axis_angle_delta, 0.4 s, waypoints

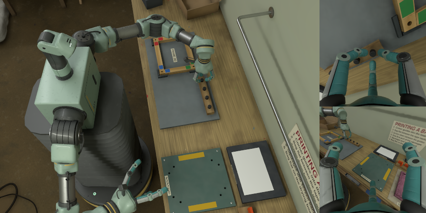R 357 -382 285, 73 64 -25, 53 -76 -38, 142, tips 0 -82 147, 71 41 147, -71 41 147. L 584 237 52, 0 0 -100, -18 98 0, 28, tips 0 22 145, 19 -11 145, -19 -11 145. Base. Camera 465 -700 1347, -6 51 -86, 100 2 -6

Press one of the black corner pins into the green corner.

right position: 0.0 0.1 0.0; rotation: -0.62 -0.78 0.00 0.1
left position: 0.0 0.0 -0.9; rotation: 0.16 -0.98 -0.07 0.4; gripper: 1.8; thumb: 0.0 -0.5 -0.1; index: -0.8 0.4 -0.2; middle: 0.8 0.4 -0.2
base: 0.0 0.0 0.0
